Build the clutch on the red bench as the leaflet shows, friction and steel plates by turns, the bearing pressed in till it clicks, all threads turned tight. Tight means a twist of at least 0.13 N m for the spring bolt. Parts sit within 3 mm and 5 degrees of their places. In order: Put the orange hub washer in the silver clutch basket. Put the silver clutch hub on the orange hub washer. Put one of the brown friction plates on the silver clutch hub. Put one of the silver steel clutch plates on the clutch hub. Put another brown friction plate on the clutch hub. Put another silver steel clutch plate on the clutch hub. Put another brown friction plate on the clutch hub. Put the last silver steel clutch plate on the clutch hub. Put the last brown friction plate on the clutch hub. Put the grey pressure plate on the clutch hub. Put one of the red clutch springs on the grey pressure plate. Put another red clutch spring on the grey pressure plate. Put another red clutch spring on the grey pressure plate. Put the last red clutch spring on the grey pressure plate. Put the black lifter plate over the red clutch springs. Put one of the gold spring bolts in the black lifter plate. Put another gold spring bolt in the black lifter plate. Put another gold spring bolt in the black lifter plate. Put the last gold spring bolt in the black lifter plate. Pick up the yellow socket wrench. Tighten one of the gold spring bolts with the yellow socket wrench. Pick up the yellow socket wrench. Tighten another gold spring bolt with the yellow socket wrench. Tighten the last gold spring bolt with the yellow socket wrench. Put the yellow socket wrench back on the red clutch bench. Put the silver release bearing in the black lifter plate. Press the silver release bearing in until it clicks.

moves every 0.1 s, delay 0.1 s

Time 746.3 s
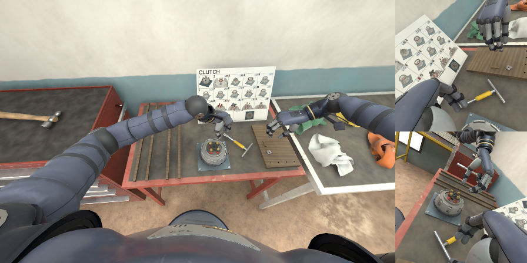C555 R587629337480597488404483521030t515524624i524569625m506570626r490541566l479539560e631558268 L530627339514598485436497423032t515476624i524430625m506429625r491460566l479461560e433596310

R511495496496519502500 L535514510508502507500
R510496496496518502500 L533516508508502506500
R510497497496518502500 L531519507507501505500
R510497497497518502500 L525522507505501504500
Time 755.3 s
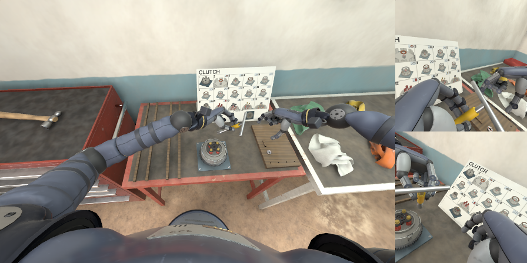C555 R566619339464593495452486586047t514504624i515589624m506544574r490541566l478539560e634550260 L533613337583551477468511406010t515466624i523440625m506441625r490457556l478458551e412609291

R462493506 L480501490492494484500
R472494505 L480500490493495484500
R483497503 L481500491493495483500
R493498501 L481500491492495483500
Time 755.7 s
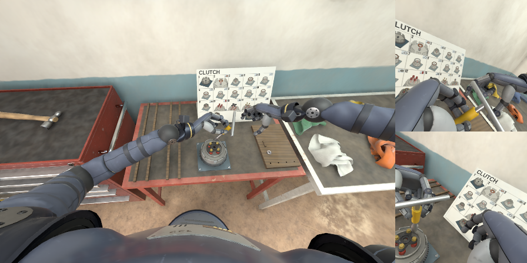C555 R551616342464593495452486586047t514504624i515589624m506544574r490541566l478539560e631547269 L525613333594527480478507403010t515466624i523440625m506441625r490457556l478458551e405613278

L482501491492495484500
L483501490493495486500
R500500500 L484504491495497490500
L485507492498499494500
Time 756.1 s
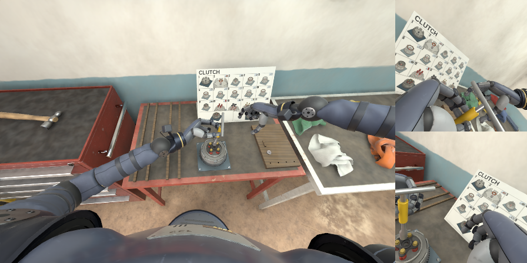C555 R550616342464593495452486586047t514504624i515589624m506544574r490541566l478539560e630546270 L517612330599504486486500401010t515466624i523440625m506441625r490457556l478458551e399614269

L488507495
hold
L499500499500500500500
hold
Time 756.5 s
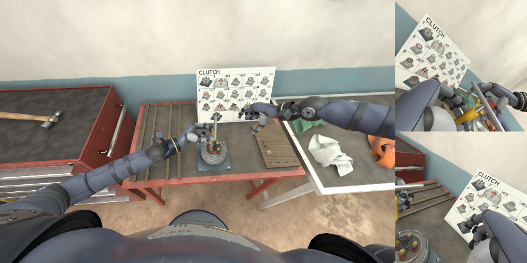C555 R550616342464593495452486586047t514504624i515589624m506544574r490541566l478539560e630546269 L514614328599500487487500401010t515466624i523440625m506441624r490457556l478458551e396612268

hold
L500504500500500499500
L500508501500501498500
L500510501500501498500
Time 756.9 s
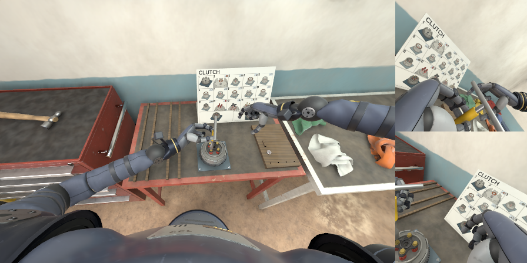C555 R550616342464593495452486586047t514504624i515589624m506544574r490541566l478539560e630546270 L514616328599499486486500401010t515466624i523440625m506441624r490457556l478458551e395611270

L500508501
L500504500500500499500
hold
L500500500
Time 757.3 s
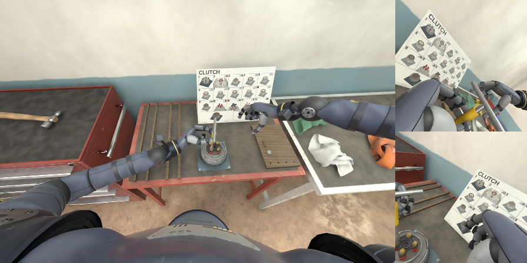C555 R550616342464593495452486586047t514504624i515589624m506544574r490541566l478539560e630546269 L514618328599497486486500401010t515466624i523440625m506441624r490457556l478458551e395610272

hold
hold
hold
L500500500500501500500
L500501500
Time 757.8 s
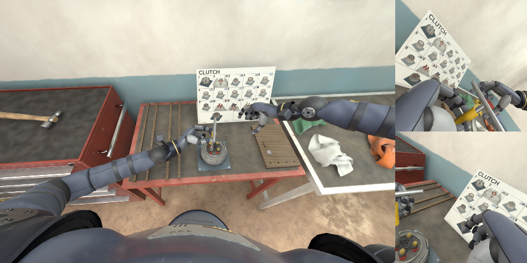C555 R550616342464593495452486586047t514504624i515589624m506544574r490541566l478539560e630546269 L514618328599497486486500401010t515466624i523440625m506441624r490457556l478458551e395610272

hold
L500501500500501500500
L500502500500502500500
L501502501500504500500
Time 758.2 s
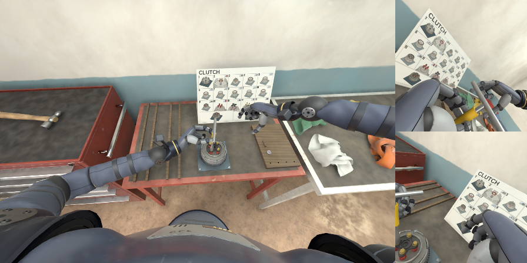C555 R550616342464593495452486586047t514504624i515589624m506544574r490541566l478539560e630546270 L514619328599497484484500401010t515466624i523440625m506441624r490457556l478458551e395608275

L500502501500506500500
L500502502500507500500t501484494
L500502501500506500500
L500503501500505500500
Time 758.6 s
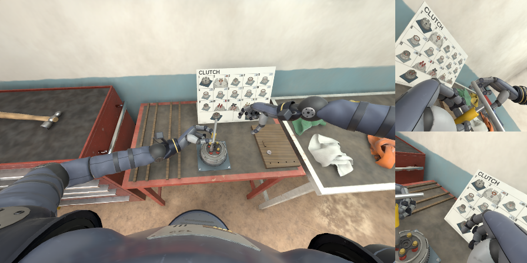C555 R550616342464593495452486586047t514504624i515589624m506544574r490541566l478539560e630546270 L514620329597497476476500403010t515466624i523441625m506441624r490457556l478458551e394601284

L500501500500504500500
L500500500
hold
hold
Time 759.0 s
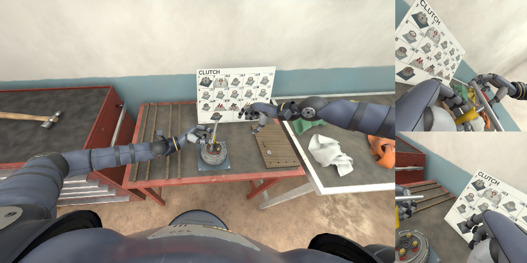C555 R550616342464593495452486586047t514504624i515589624m506544574r490541566l478539560e630546269 L514621328596497472472500404010t514466624i523441625m506441624r490457556l478458551e394598287

R497495498501497498500 L500500500t500491498i500504499m500504499
R493489497502493495500 Lt500500501i500501500m500501500
R489482496503489493500 Lt500501500i500499500m500499500
R486479495503486492500 Lt500502500i500497500m500497500
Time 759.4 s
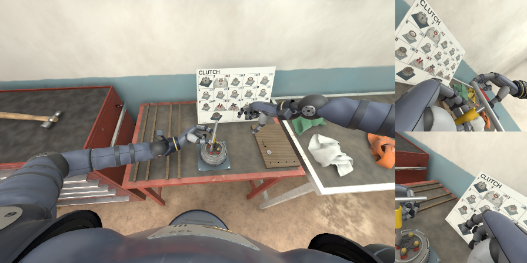C555 R548613342469595494445487583047t514504624i515589624m506544574r490541566l478539560e629544271 L514621329596497472472500404013t514468625i524440625m506440625r490457556l478458551e394598287

R485478495504485492500e493485509
R484478494504485491500e492486511
R479481491504485491500e489485514 L503500498500500501500t500501500i500498500m500499500r500502502l500501502
R472486489504486492500 L506499497500500502500m500499500
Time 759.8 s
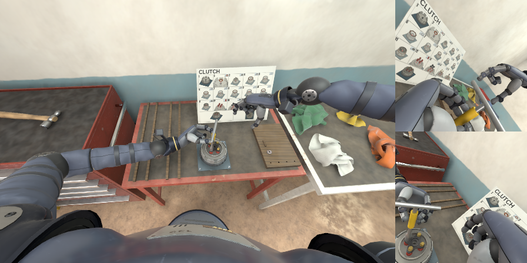C555 R542603339482598495427491568047t514504624i515589624m506544574r490541566l478539560e626538275 L514620329596497472472500404017t514469624i524437625m506437625r490457556l478458551e394598287

R465492486503488493500 L508500496500500502500m500499500r500502503l501501503
R461496484503489493500 L507499497500500502500t501501500i500499500m500499500r500501506l501501504
R460499484503490494500 L505500498m500499500l500500503
R461500484503490495500e473485525 Lr500501503l500500503
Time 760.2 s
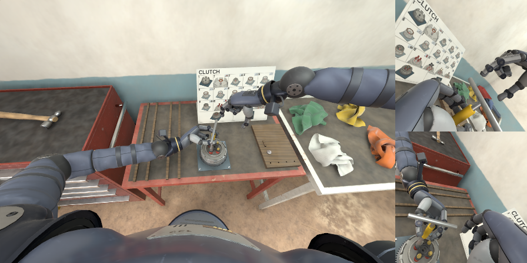C555 R528601333494600498416496553047t514504624i515589624m506544574r490541566l478539560e617532285 L517620327596500472472500404019t515470624i524436625m506436625r490459561l478460555e395600286

R467500486502492496500 Lt500501500r500500502
R476500490501494496500 Lr500500502l500500502
R488500495501497498500 Lr500500502
Lm500499500r500500502
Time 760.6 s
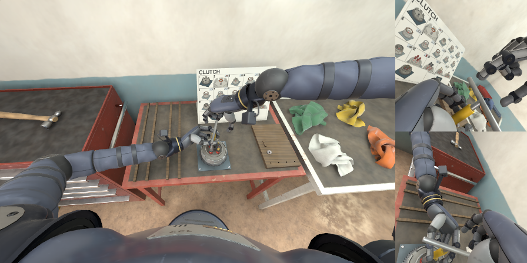C555 R516601328501600500410501544047t514504624i515589624m506544574r490541566l478539560e609528292 L517620327596500472472500404020t515471624i524436625m506436625r490460564l478460558e396600286

R501500499 Ll501501502
hold
Lt501494500i497507500m498508500r500504503l501501501
Lr500504503
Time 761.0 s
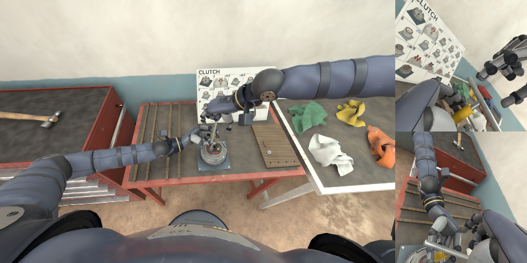C555 R515601328500600500410500544047t514504624i515589624m506544574r490541566l478539560e609528292 L517620327596500472472500404020t515471624i523436625m506435625r490460566l479460560e395600286

Li498506500r500504504
Lm500502500r500503505
Lt500499500r500503505
Lr500503505
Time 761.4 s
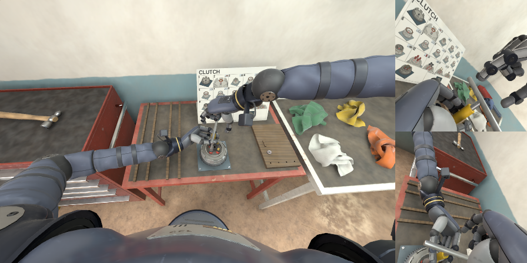C555 R515601328500600500410500544047t514504624i515589624m506544574r490541566l478539560e609528292 L517620327596500472472500404008t516465624i521443625m504443625r490466572l479461560e395600286

Lr501502505
Lr501502506
Lr500502506
Lr500501504
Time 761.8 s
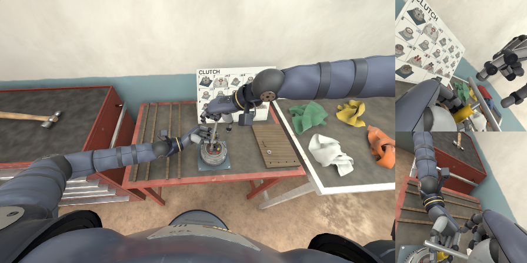C555 R515601328500600500410500544047t514504624i515589624m506544574r490541566l478539560e609528292 L517620327596500472472500404007t516465624i521443625m504443625r491469579l479461560e395600286

hold
hold
R500500500500487500500e502512502
R499500501500474500500e506532505
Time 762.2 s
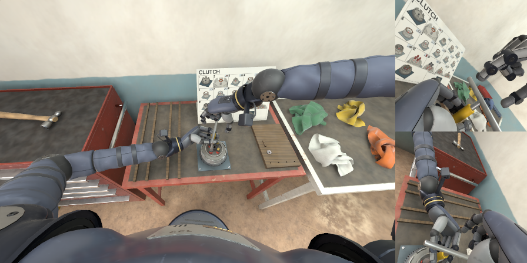C555 R515601328500600500407500537047t514504624i515589624m506544574r490541566l478539560e609530293 L517620327596500472472500404007t516465624i521443625m504443625r491469582l479461560e396600286

R500500501500468500500e504544508
R501500501499463500500e496547512
R500500500499457500500
R499500499500454500500
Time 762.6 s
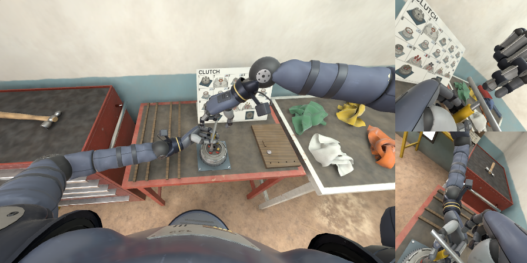C555 R515600328500600499403500476047t514504624i515589624m506544574r490541566l478539560e607547297 L517620327596500472472500404007t516465624i521443625m504443625r491469582l479461560e395600286

R499500500501453500500
R499500500500453500500e467507522
R499500500500453500500
R500500500500453499500e459499521
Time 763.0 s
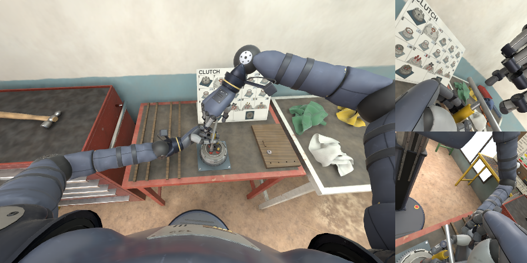C555 R515600328499600500434499425047t514504624i515589624m506544574r490541566l478539560e594552306 L517620327596500472472500404007t516465624i521443625m504443625r491469582l479461560e395600286

R500500500500453499500e460493517
R500500501501454499500
R500500501501454499500e464491511
R500501500501454499500e464480509
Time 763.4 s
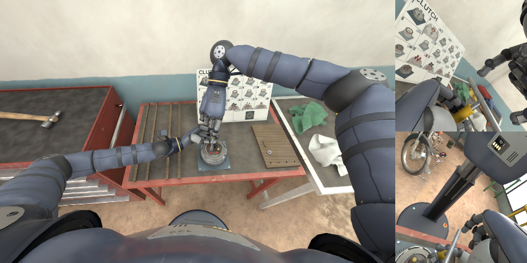C555 R515600328499600499496499400047t514504624i515589624m506544574r490541566l478539560e579549312 L517620327596500472472500404007t516465624i521443625m504443625r491469582l479461560e395600286

R500501500501457499500e468474506
R500507500501472499500e480485503
R500514500e491500502
R501519500e497506501
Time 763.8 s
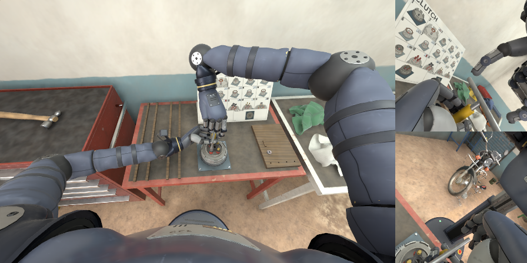C555 R515604328500600500537500407047t514504624i515589624m506544574r490541566l478539560e570544314 L517620327596500472472500404007t516465624i521443625m504443625r491469582l479461560e396600287

R502517501500504500500
R501510501500520500500 L500500500
R500503500500535500500
R500500500500528500500
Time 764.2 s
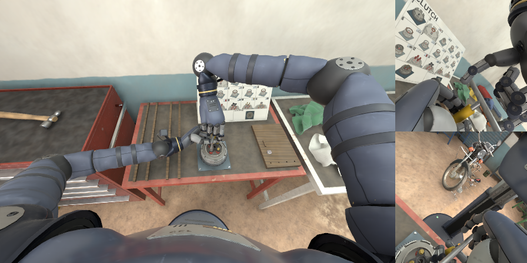C555 R515608328500600500511500401047t514504624i515590624m506544574r490541566l478539560e574547313 L517620327596500472472500404007t516465624i521443625m504443625r491469582l479461560e396600286

hold
hold
R499500500500500500500
R499500500500503500500e502495499
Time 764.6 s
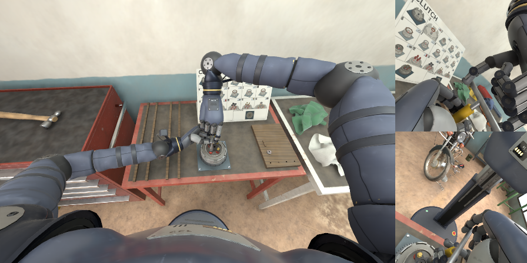C555 R515608328500600500501500400047t514504624i515590624m506544574r490541566l478539560e576548313 L517620327596500472472500404007t516465624i521443625m504443625r491469582l479461560e395600286

R500500499500517500500
R501499499500530500500
R502500500500524500500
R501500500
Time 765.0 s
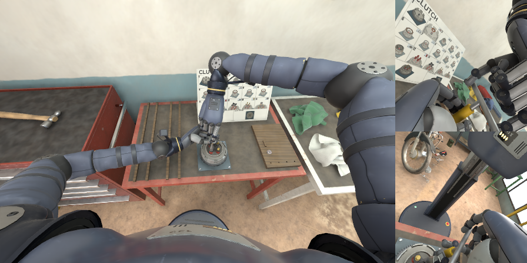C555 R515608328501600500471500404048t510504623i516590624m506544574r490541566l478539560e582547311 L517620327596500472472500404007t516465624i521443625m504443625r491469582l479461560e395600286

Rt504500500
Rt505501500i498499500
Rt506501500
hold
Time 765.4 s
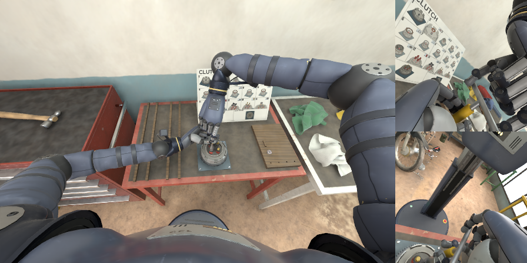C555 R515608328501600500471500404047t510504623i516590624m506544574r490541566l478539560e583547311 L517620327596500472472500404007t516465624i521443625m504443625r491469582l479461560e396600286

Rt507501500
R501500500i497499500
Rt507500500
Rt507500500
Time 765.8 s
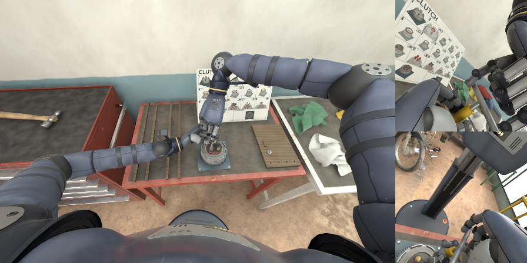C555 R516608328500600500472500404047t511505623i516590624m506544574r490541566l478539560e583547311 L517620327596500472472500404007t516465624i521443625m504443625r491469582l479461560e395600286

Rt508500499i497498499
hold
R500499500500511500500t507500500i497498499
R500499501501528500500i497498500e523496491
R500499501501531500500t509501501
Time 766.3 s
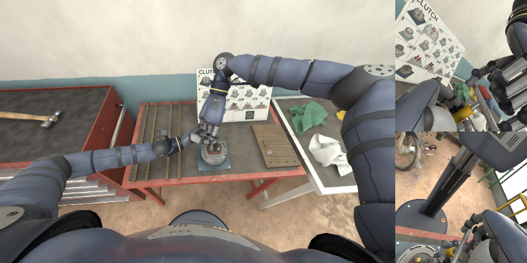C555 R516608328501600500457500410047t503505622i519590624m506544574r490541566l478539560e587547309 L517620327596500472472500404007t516465624i521443625m504443625r491469582l479461560e396600286

R501499500500519501500t516500501i495498500
R499499501500509501500t520499502
Ri491498499
Rt523499503
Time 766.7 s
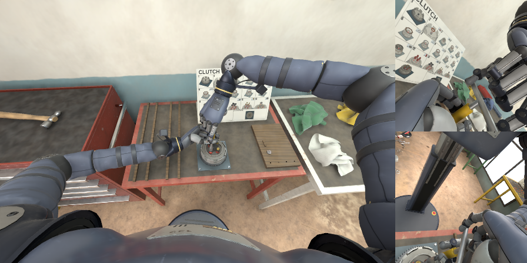C555 R516608328500600499447499415045t497506621i521589624m506544574r490541566l478539560e589547308 L517620327596500472472500404007t516465624i521443625m504443625r491469582l479461560e395600286

Rt525499503i490498499
Rt527500502i489499499
R499499502501494500500t528500502i488499499
R499498502501472499500t530500502i488499499e475499510
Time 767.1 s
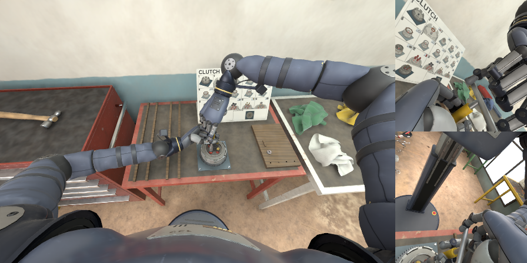C555 R515608328500600500458500409046t503505622i517590624m506544574r490541566l478539560e588547309 L517620327596500472472500404007t516465624i521443625m504443625r491470582l479461560e395600286

R498494502501468499500t530500502i489498499
R498487501500484500500t525502500i491497499
R500481499500498500500t517503500e498489500
R501477499e502486498
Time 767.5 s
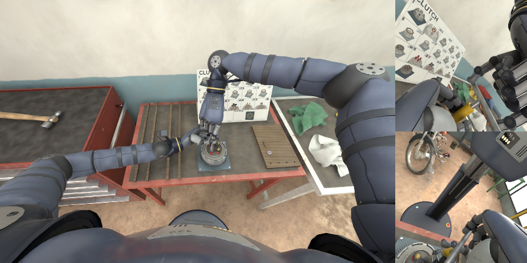C555 R515604328500600500482500402047t526504623i512589624m506544574r490541566l478539560e581545311 L517621327596500472472500404007t516465624i521443625m504443625r491469582l479461560e396600286

R501485498t499502500i497499499e501491499
Rt487499500i501501500
Rt485498500i502501500
hold
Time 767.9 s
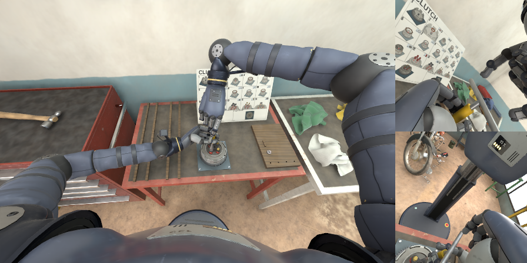C555 R515600328500600500480500402046t519505624i513589624m506544574r490541566l478539560e581543311 L517620327596500472472500404007t516465624i521443625m504443625r491469582l479461560e395600286

Ri502500500
hold
hold
R508500503500519500500 Lt499507500i503492500m502492500r499491484
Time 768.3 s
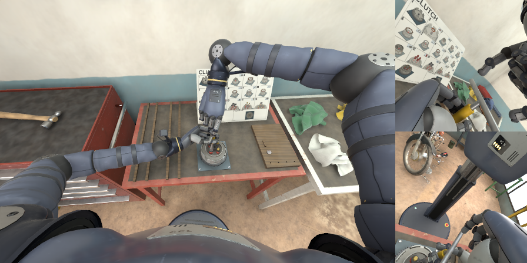C555 R515600328500600500480500402047t515504623i515589624m506544574r490541566l478539560e581543311 L517620327596500472472500404007t516465624i521443625m504443625r491469582l479461560e395600286

R518500507500539500500e543500483
R533499511501548501500e556498474
R543499514501548501500e558496467 Lr500499500
R549499516500548501500e556495461 Lr500499500
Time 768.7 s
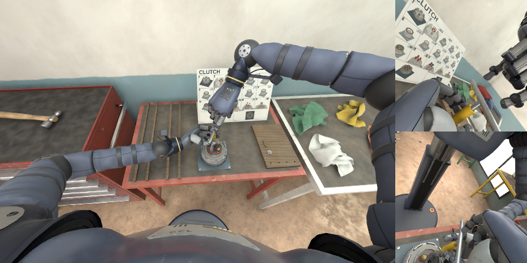C555 R529600334501600501420501439047t515504623i515589624m506544574r490541566l478539560e601542302 L517620327596500472472500404022t515472624i524435625m506435625r490461567l479461560e395600286

R549500517499548501500
R545500517497548501500 L496499502
R540504515494548502500e534500463 L494499503
R529512511491547504500e525501470 L493499503
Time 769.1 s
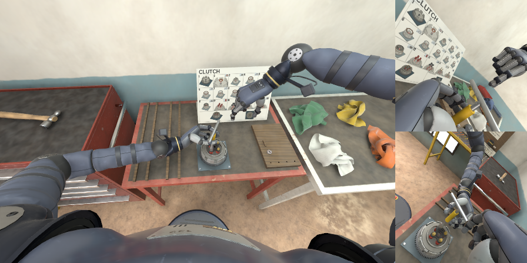C555 R546600340498600496400498498047t515504623i515589624m506544574r490541566l478539560e620541285 L516620328596500472472500404022t515472624i524435625m506435625r490460567l479461560e394599287

R517520507490547507500e520506474 L494500502
R508527503490547509500e518506474 L496500501
R503527500492544511500e515503476 L498500501
R501519499495534510500
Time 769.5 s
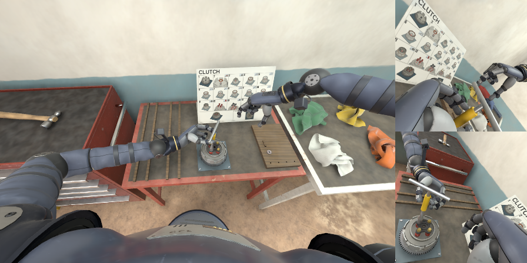C555 R551610341480597488422491562047t515504623i515589624m506544574r490541566l478539560e628543274 L514620328596500472472500404022t515472624i524435625m506435625r490460567l479461560e393598287

R501510499498524507500
R501506499499519505500
R500506499499518505500
R500506499499517505500
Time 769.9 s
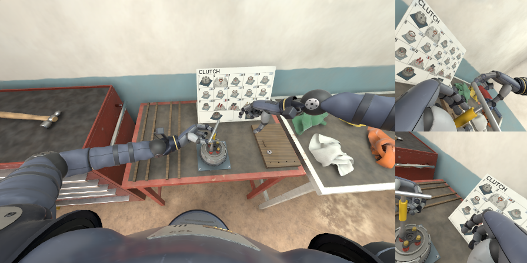C555 R551614341468594495447487584047t515504623i515589624m506544574r490541566l478539560e629540270 L514619328596500472472500404022t515472624i524435625m506435625r490460567l479461560e393598287

R500503499499511504500
hold
hold
hold
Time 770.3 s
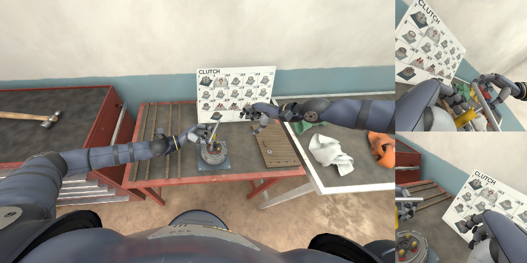C555 R551615341464593497456486588047t515504623i515589624m506544574r490541566l478539560e629537270 L514619328596500472472500404022t515472624i524435625m506435625r490460567l479461560e393598287

Lt500495500i500505500m500505500
hold
Lt500495500i500505500m500505500
Lt500496500i500505500m500505500
Lt500501500i500506500m500501500
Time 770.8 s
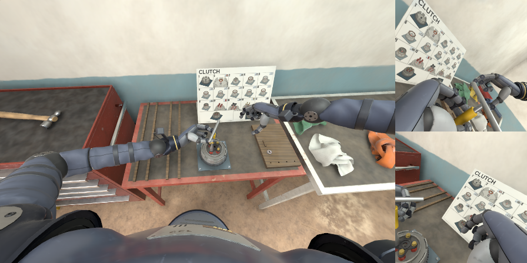C555 R551615341464593497456486588047t515504623i515589624m506544574r490541566l478539560e629537270 L514619328596500472472500404013t515468625i524440626m506440626r490460567l479461560e393598287

Lt501496499i500502499m500501499r500500499
Lt501487496i499504498m500504498r500500498l500500498
Lt502479493i498506497m500508496r500500497
Lt502479493i498509497m499509496r500500497l501500497
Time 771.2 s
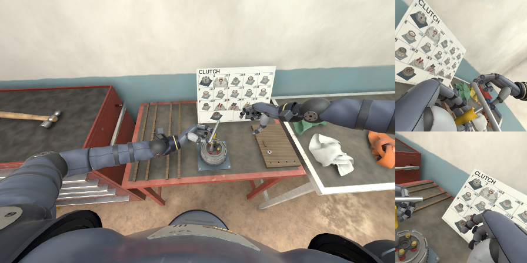C555 R551615341464593497456486588047t515504623i515589624m506544574r490541566l478539560e629537270 L514619328596500472472500404011t515467624i524441625m506441625r490460565l479461559e393598287

Li498510496m499510495r500500497
Lr500500497l501500498
Lm500510496r500500497l500500498
Lr500500497l500500498
